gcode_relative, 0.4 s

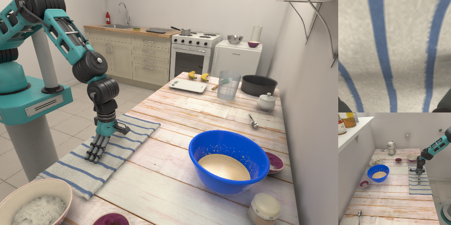R 37 554 -8, 1 1 -100, 100 0 1, 106, tips 0 -94 98, 19 94 101, 0 94 101, -19 93 101. Camera 470 960 461, -81 -34 -48, -41 91 5

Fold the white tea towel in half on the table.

G91 G1 X0.5 Y43.5 Z0.3
